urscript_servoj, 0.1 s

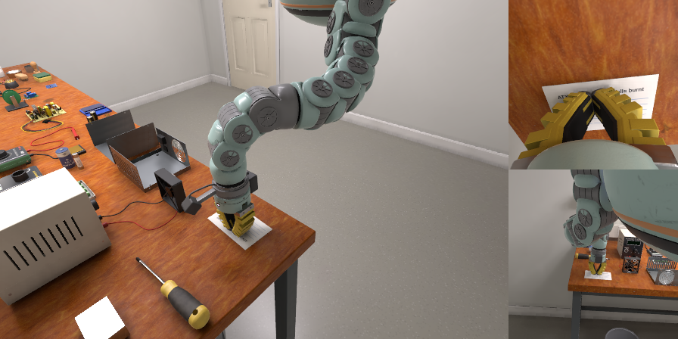R joints 89 4 -31 18 -60 -32 -29, 454 -277 813, 0 1 -100, -71 -71 -1, 0. Torso joints 662. Camera 891 -213 1252, -82 -4 -57, 0 100 -6
servoj([1.5508, 0.0765, -0.5422, 0.3202, -1.0403, -0.5549, -0.5111])
rq_move(255)
set_torso([0.662])

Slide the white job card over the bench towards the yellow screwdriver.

servoj([1.5367, 0.0771, -0.5458, 0.3269, -1.0466, -0.5608, -0.5191])
rq_move(254)
